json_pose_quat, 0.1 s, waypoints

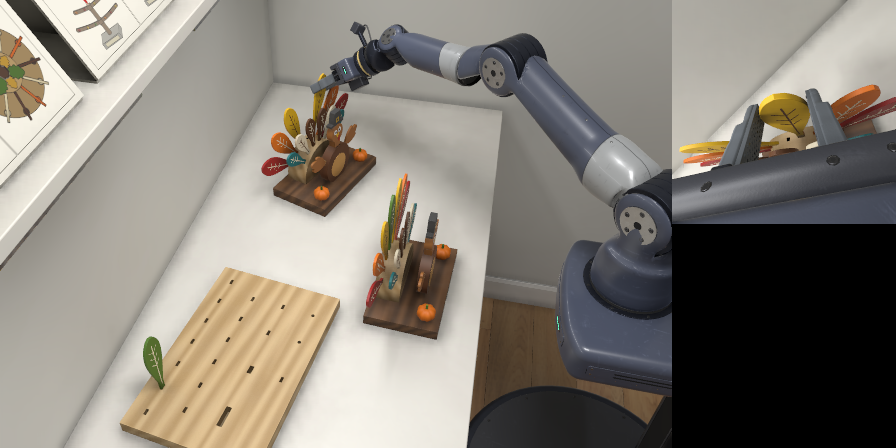R 745 -453 216, 80 -4 -60, -30 -89 -34, 43. Base. Camera 367 933 1096, 18 -71 -68, -97 -24 0
{"arm": {"position": [0.745, -0.453, 0.216], "rotation": [0.088, -0.868, 0.217, -0.437], "gripper": 0.043}, "base": [0.000, 0.000, 0.000]}

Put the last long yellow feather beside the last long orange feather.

{"arm": {"position": [0.746, -0.449, 0.206], "rotation": [0.087, -0.869, 0.217, -0.437], "gripper": 0.032}}
